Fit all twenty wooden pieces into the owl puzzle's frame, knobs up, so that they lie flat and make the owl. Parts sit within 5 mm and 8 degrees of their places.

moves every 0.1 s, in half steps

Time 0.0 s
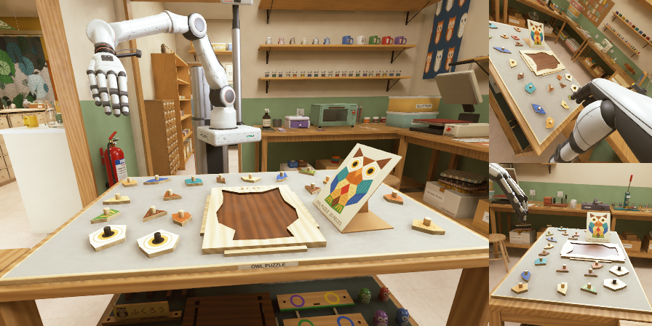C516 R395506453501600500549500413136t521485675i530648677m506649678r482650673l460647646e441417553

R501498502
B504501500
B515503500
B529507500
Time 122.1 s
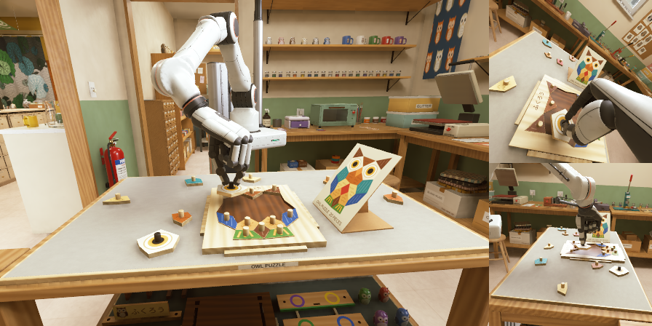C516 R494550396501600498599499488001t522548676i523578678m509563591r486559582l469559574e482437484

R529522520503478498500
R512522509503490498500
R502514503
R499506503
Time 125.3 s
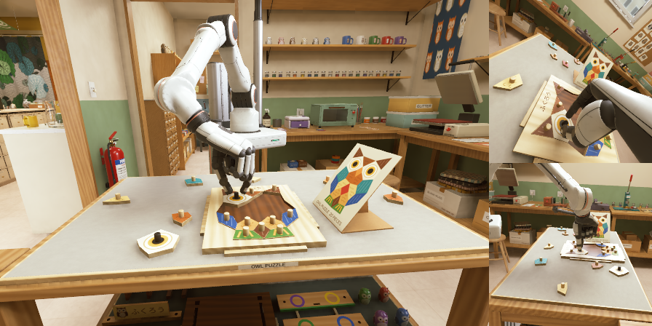C516 R496557399506600498599494490012t521541676i522587678m509562594r486559584l470557576e481440481

R482462483500514500500t500488500i498515500m500499505r500496505l501497505
R464464461500528500500t500494500m500500503r500497505l500499506
R446478439501538502500t500499500m500500503r500498504l500500505
R434492423499544503500i500501500r500500503l500501504
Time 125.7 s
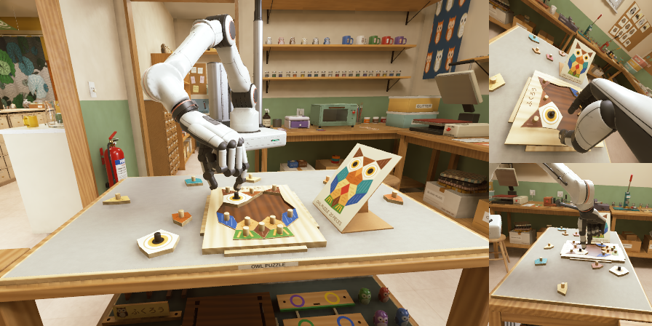C516 R487551389505600498595495468026t521533676i521599678m509561599r486555590l469555582e479440482

R427498416499548503500m499500503r500501502
R427498416499548503500m499500503r500501502l501500502
R427498416498548504500m500500503r500501502
R430498417498548504500m500500503r500501502
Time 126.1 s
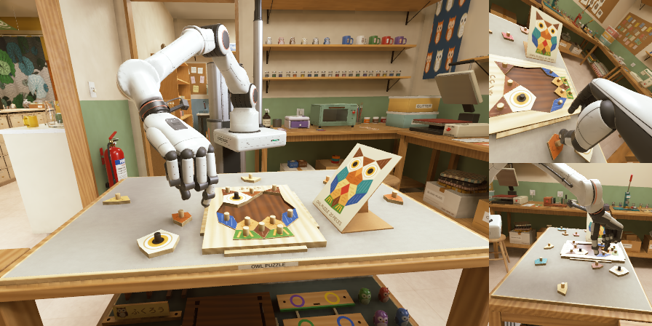C516 R473551372503600499580497440026t521533676i521600678m509561602r486556592l470556585e474449477

R433498422498546504500m500500503
R439498427496540505500m500501503
R449498440496534505500
R458498451497528502500
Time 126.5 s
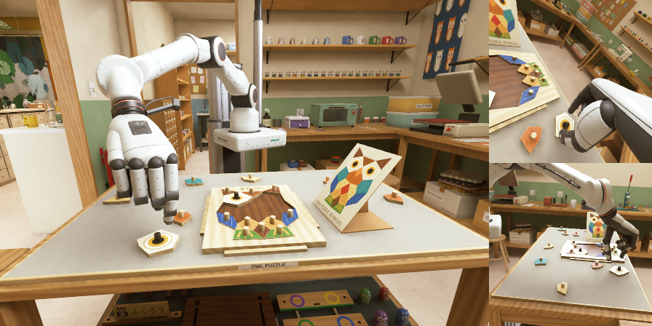C516 R460552357501600500559499419026t521533676i521600678m509562605r486557593l470556585e470459473

R472502466497520502500
R483506480497514502500
R492504491497508502500
R496502498
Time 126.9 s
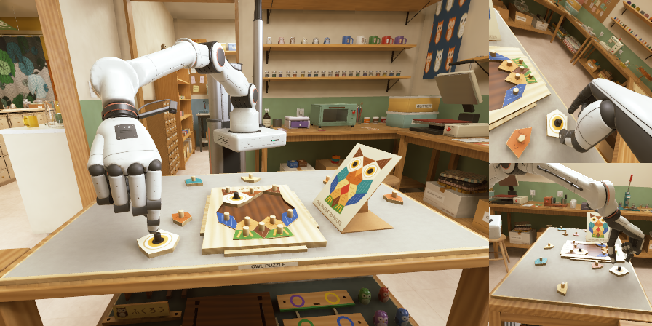C516 R455553351501600499549499413026t521533676i521600678m509562606r486557593l470556585e469464471

hold
hold
hold
R506506501t500502501i500497500
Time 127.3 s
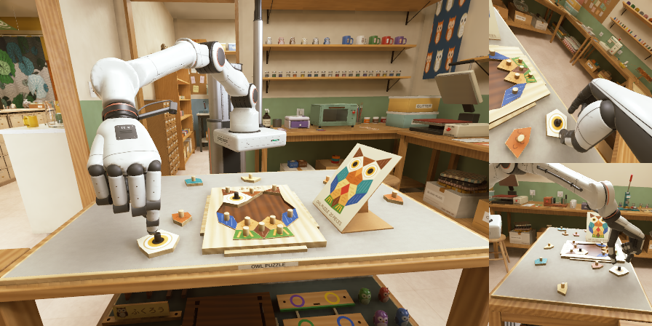C516 R455553351501600498549498413026t521533676i521600678m509562606r486557593l470556585e469463471

R511516503499500503500t500504501i500495500
R514524503t500504500i500495500
R511524503t500506500i500494500
R507522503t500506500i500494500
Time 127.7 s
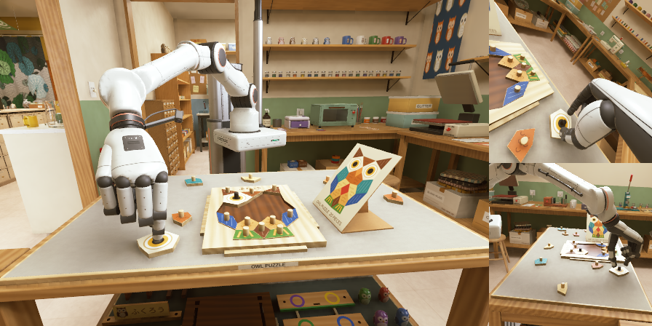C516 R457559351500600499549499413017t521539677i522593678m509562606r486557593l470556585e471464471

R504516502i500494500
R501508502t500505500i500494500
R502504503t500505500i501494500
Rt500505500i501494500
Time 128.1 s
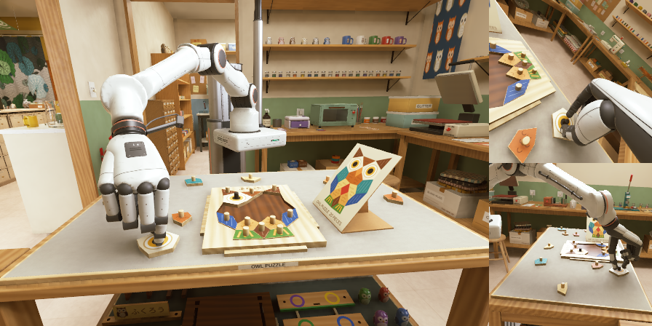C516 R457561351500600499549499413008t522545677i522587678m509562606r486557593l470556585e471465470

R501498502t500505500i501494500
Rt499505500i500494500
Rt499506500i500494500
Rt500502499i500498499
